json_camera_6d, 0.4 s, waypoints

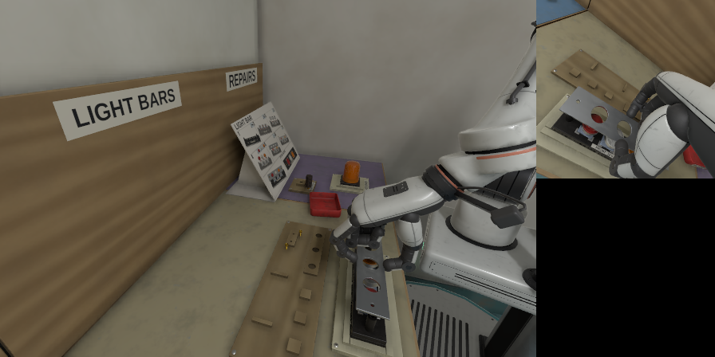R 200 171 504, -1 90 45, -95 -15 28, 27, tips 23 33 156, 23 100 158, 9 63 96, -14 59 86, -30 57 77. Base. Camera 471, 0 -89 -45
{"arm": {"position": [0.200, 0.171, 0.504], "rotation": [-0.318, 0.420, -0.850, -0.948, -0.150, 0.281], "gripper": 0.027, "thumb": [0.023, 0.033, 0.156], "index": [0.023, 0.100, 0.158], "middle": [0.009, 0.063, 0.096], "ring": [-0.014, 0.059, 0.086], "little": [-0.030, 0.057, 0.077]}, "base": [0.000, 0.000, 0.000]}

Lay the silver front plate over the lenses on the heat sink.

{"arm": {"position": [0.208, 0.185, 0.511], "rotation": [-0.318, 0.422, -0.849, -0.948, -0.140, 0.285], "gripper": 0.023, "thumb": [0.023, 0.036, 0.156], "index": [0.023, 0.098, 0.157], "middle": [0.009, 0.062, 0.095], "ring": [-0.014, 0.058, 0.086], "little": [-0.030, 0.058, 0.077]}, "base": [0.000, 0.000, 0.000]}
